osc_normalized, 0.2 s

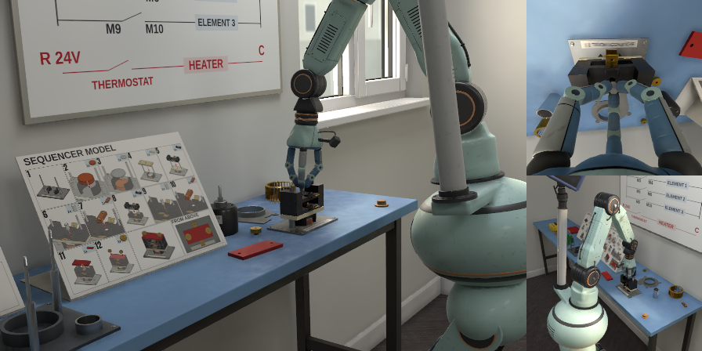R 343 112 114, 6 9 -99, 50 86 10, 7, tips 0 -12 147, 10 6 147, -10 5 146. Base. Camera -562 1434 445, 60 -77 -19, -79 -61 -4

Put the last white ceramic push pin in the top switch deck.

[0.004, 0.005, 0.001, -0.068, 0.049, 0.000, 1.00, 0.000, 0.000, 0.000, 0.000, 0.000, 0.000, 0.000, 0.000, 0.000, 0.000, 0.000, 0.000]
